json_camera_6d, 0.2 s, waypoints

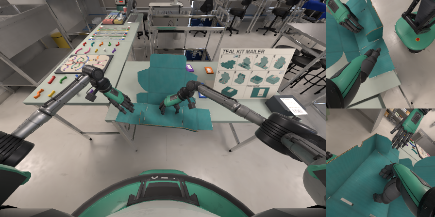R 40 26 654, -1 63 78, -100 -3 2, 60, tips 13 9 124, 21 85 125, 4 82 124, -12 86 121, -27 86 110. L -272 1 596, -47 54 69, -88 -22 -43, 29, tips 56 -104 74, 27 -144 95, 4 -151 105, -18 -145 97, -40 -122 85. Base. Head 0 50. Camera 1342, 0 -59 -81
{"right": {"position": [0.040, 0.026, 0.654], "rotation": [-0.037, 0.775, -0.630, -0.999, -0.032, 0.018], "gripper": 0.060, "thumb": [0.013, 0.009, 0.124], "index": [0.021, 0.085, 0.125], "middle": [0.004, 0.082, 0.124], "ring": [-0.012, 0.086, 0.121], "little": [-0.027, 0.086, 0.110]}, "left": {"position": [-0.272, 0.001, 0.596], "rotation": [0.083, 0.810, -0.580, -0.879, -0.215, -0.426], "gripper": 0.029, "thumb": [0.056, -0.104, 0.074], "index": [0.027, -0.144, 0.095], "middle": [0.004, -0.151, 0.105], "ring": [-0.018, -0.145, 0.097], "little": [-0.040, -0.122, 0.085]}, "base": [0.000, 0.000, 0.000], "head": [-0.001, 0.873]}

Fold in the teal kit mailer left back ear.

{"right": {"position": [0.042, 0.033, 0.661], "rotation": [-0.040, 0.768, -0.639, -0.999, -0.036, 0.019], "gripper": 0.060, "thumb": [0.015, 0.009, 0.125], "index": [0.021, 0.085, 0.125], "middle": [0.004, 0.085, 0.125], "ring": [-0.012, 0.086, 0.121], "little": [-0.028, 0.087, 0.109]}, "left": {"position": [-0.292, -0.032, 0.619], "rotation": [0.083, 0.810, -0.581, -0.878, -0.216, -0.427], "gripper": 0.028, "thumb": [0.056, -0.104, 0.074], "index": [0.027, -0.145, 0.095], "middle": [0.005, -0.153, 0.102], "ring": [-0.018, -0.145, 0.097], "little": [-0.040, -0.122, 0.086]}, "base": [0.000, 0.000, 0.000], "head": [-0.001, 0.873]}
